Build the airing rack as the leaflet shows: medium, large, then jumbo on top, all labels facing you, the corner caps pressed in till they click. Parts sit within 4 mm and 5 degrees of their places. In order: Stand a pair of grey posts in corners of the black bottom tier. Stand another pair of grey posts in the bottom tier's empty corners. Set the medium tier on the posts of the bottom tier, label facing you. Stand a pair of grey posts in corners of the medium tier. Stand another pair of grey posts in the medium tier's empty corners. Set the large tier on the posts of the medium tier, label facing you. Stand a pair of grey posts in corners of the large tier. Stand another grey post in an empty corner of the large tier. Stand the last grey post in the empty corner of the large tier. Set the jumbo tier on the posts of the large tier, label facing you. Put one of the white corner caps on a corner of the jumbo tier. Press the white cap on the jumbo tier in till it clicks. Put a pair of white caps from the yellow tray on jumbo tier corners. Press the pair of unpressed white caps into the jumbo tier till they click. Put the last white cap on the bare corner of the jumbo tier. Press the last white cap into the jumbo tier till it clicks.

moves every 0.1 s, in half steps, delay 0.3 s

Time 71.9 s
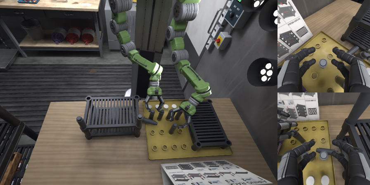C552 R536694370501571429400500499045t518469646i518530646m482530647r482469646e491658477 L568694346448571452432500573045t518531647i518470647m482470646r482530647e582651451

R500522503t500510500i500490500r500510500 L500522503t500495500m500510500r500495500
R500508503t500505500i500495500m500495500r500505500 Lt500495500i500506500m500505500r500495500
Rt500504500i500495500m500495500r500505500 L498500504t500496500i500506500m500505500r500495500
Rm500495500 Lt500495499i500506499m500504499r500494499
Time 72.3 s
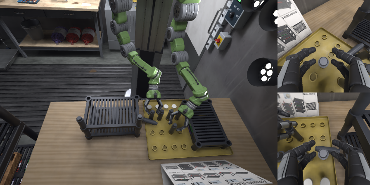C552 R535703370501571429400500499040t518472646i518528646m482528647r482472646e491659478 L568703346448571452432500574039t518527647i518472647m482472646r482528647e582653450

Rt500503499i500496499m500496499r500505499 Lt500489496i500515495m500515495r500484495
Rt500508497i500489496m500488496r500513496 Lt500484493i500522490m500525490r500476490
Rt500512495i500482493m500480492r500520492 Lt500489496i500516493m500521492r500479492
R498496501t500509497i500486495m500483494r500518493 L498496501t500508503i500490504m500501500r500499500
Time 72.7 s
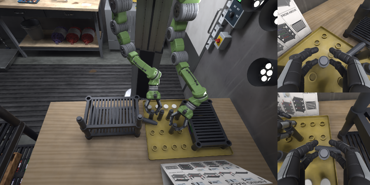C552 R536704370501571429400500499026t518479646i518521646m482523647r482478647e491659478 L568705346448571452432500574026t518521647i518479647m482478647r482523647e582653451

R500488503t500494503i500509503m500498500r500501500 L498488501t500512505m500501501
R500474503500502500500m500497501 L500478503m500502501r500498501
R500446503500510500500i500513505r500501501 L498460504
R498422501500518500500 L498440504m500504500r500496500
